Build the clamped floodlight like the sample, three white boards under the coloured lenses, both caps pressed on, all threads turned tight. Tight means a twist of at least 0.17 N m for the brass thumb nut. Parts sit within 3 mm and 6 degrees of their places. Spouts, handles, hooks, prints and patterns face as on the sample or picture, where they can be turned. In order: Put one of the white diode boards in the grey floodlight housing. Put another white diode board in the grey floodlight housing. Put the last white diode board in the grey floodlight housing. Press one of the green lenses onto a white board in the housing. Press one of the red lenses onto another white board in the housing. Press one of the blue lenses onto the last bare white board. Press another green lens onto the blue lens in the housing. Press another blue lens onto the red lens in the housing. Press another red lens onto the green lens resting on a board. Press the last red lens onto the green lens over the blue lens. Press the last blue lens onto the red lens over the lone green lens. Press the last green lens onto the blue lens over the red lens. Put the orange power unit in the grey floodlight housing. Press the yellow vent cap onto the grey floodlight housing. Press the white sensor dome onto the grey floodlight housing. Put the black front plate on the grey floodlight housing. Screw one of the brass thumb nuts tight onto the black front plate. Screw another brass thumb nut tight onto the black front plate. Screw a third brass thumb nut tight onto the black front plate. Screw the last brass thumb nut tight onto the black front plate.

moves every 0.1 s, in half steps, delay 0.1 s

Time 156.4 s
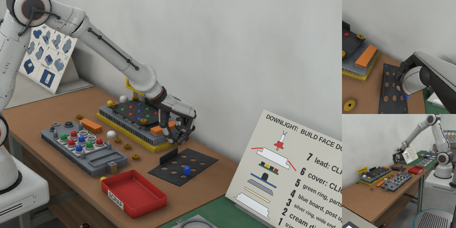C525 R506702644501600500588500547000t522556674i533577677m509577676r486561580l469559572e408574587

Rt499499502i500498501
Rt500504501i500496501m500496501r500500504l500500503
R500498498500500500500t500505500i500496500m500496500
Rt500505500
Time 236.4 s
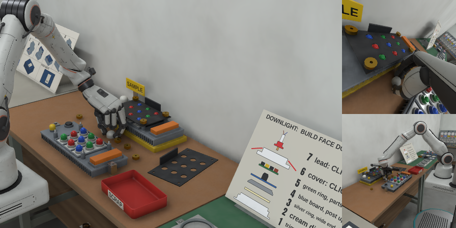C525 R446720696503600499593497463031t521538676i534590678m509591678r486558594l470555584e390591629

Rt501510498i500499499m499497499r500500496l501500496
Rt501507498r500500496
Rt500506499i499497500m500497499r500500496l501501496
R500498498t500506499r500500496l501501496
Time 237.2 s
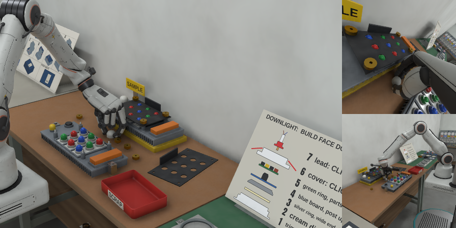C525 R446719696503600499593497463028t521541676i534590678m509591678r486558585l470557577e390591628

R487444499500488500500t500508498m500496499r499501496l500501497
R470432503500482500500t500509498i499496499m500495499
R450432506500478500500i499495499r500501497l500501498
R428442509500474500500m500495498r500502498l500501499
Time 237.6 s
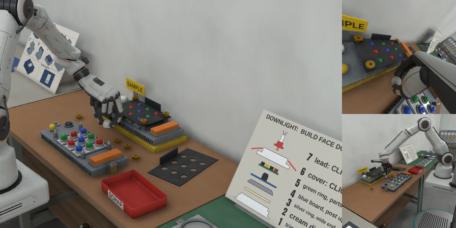C525 R441707697503600499596496473028t521541676i534590678m509591678r486559581l469558573e387584622

R414460511500472500500l500501499
R408476512500472500500
R406488513500472502500
R406498513500472502500
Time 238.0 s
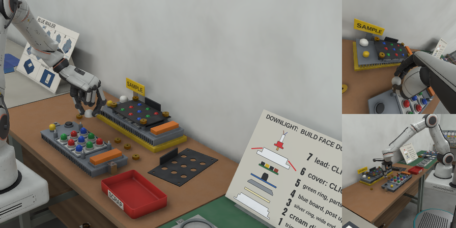C525 R423699700504600500600496494028t521541676i534590678m509590678r486560580l469559572e379578614

R414508511499474502500
R434526508499480502500
R456538505500486502500
R478536501500492502500
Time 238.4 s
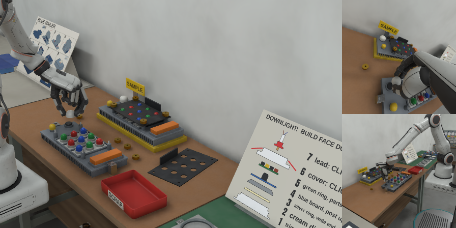C525 R406703702504600500599496511028t521541676i534590678m509590678r486560580l469559572e373577612

R494522499500496502500
hold
hold
R501498498
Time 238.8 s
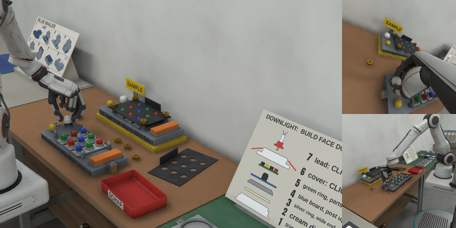C525 R404707702504600500599496514028t521541676i534590678m509590678r486560580l469559572e372578614

hold
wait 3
R501500498
R501504498
R501506498
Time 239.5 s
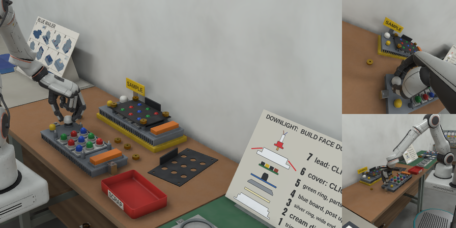C525 R404708702504600500599496514028t521541676i534590678m509590678r486560580l469559572e372578614

R501508498
R501508498
R500508498
R500506498
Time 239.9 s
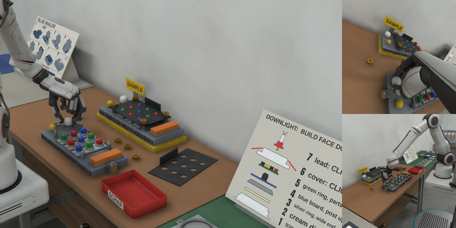C525 R404710702504600500599496514028t521541676i534590678m509590678r486560580l469559572e372579616

R499504496
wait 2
R501506498t501511497i499495498m500495498r500501500
R501508498500500502500t502515496i499493498m500493498
R501510496t502516496
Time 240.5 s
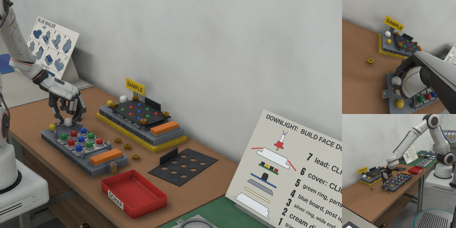C525 R404711702504600500599496514027t521541676i533589678m509590677r486560580l469559572e372579616

R501512496i499493498r499501499
hold
hold
R501502498
R501496496
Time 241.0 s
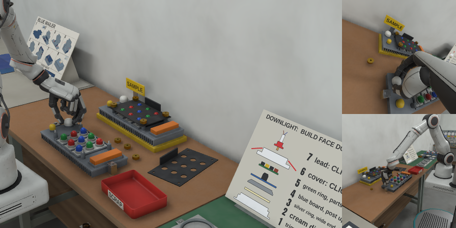C525 R404711702503600501599497514027t521541676i534589678m509590677r485561579l469559572e372579616

hold
R500496498
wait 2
Rt501511498i499494499m500494498
Rt500504499i500498499m500498499
R501494498t500499500i500501500m500501500
Rt500499500m500501500
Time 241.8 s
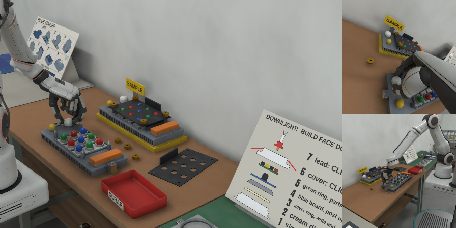C525 R404711702503600500599497514028t521541676i534590678m509590678r485561579l469559572e372579616

R500486498t500499500i500502500m500502500
R501476498500498502500t500498500i500503500m500503500
R505456497500492502500t500497500i500505500m500505500r500499501l500499501
R515442494500484500500t500503500i500498500m500496500r501496515l501496513
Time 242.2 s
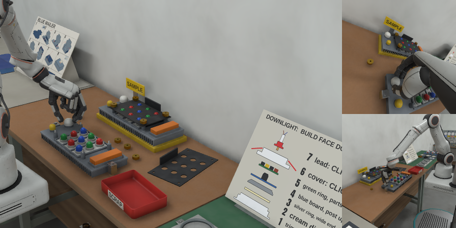C525 R404708702502600501599498515032t521539676i534592678m509593678r485561579l469559572e372578614

R537440491500474500500t500506500i500496500
R559448488500466500500r500498511
R572462482500462500500t500505500i500496500m500497500
R571474481500464500500t501502499i500499500m500498499l501500500
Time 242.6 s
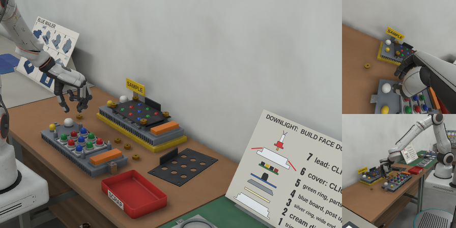C525 R412696701502600500594498533025t521543677i534590678m509589678r486557594l469555585e376572602

R571484481502464500500t501507498i499497499m499495498r500500497l501500497
R569488479502464500500t500501500i499500500m500499500r500499500l501500500
R569492477500464500500t500505499i499497499m500497499r500500499l500500499
R562494477502464500500t501509498i500495499m500496499r500501496l500501497
